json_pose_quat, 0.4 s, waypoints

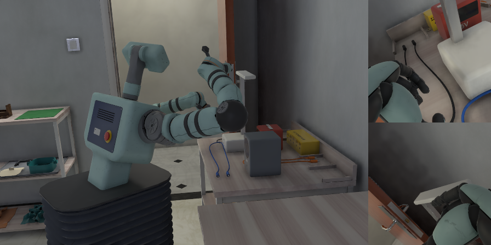R 444 -170 398, 36 92 -15, 92 -37 -8, 61, tips 13 -11 103, 13 89 104, 5 37 63. L 615 22 54, -19 -32 -93, -87 50 0, 22, tips 14 -15 91, 14 -61 91, 5 -37 63. Base. Camera -559 -1241 574, 58 77 -26, 78 -62 -6
{"right": {"position": [0.444, -0.170, 0.398], "rotation": [0.391, -0.643, -0.401, -0.523], "gripper": 0.061, "thumb": [0.013, -0.011, 0.103], "index": [0.013, 0.089, 0.104], "middle": [0.005, 0.037, 0.063]}, "left": {"position": [0.615, 0.022, 0.054], "rotation": [0.165, 0.493, -0.849, 0.093], "gripper": 0.022, "thumb": [0.014, -0.015, 0.091], "index": [0.014, -0.061, 0.091], "middle": [0.005, -0.037, 0.063]}, "base": [0.000, 0.000, 0.000]}

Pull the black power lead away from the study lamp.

{"right": {"thumb": [0.013, -0.010, 0.103], "index": [0.014, 0.089, 0.104]}, "left": {"position": [0.613, 0.019, 0.042], "rotation": [0.171, 0.492, -0.848, 0.097], "gripper": 0.017, "thumb": [0.014, -0.017, 0.091], "index": [0.015, -0.057, 0.092]}, "base": [0.000, 0.000, 0.001]}
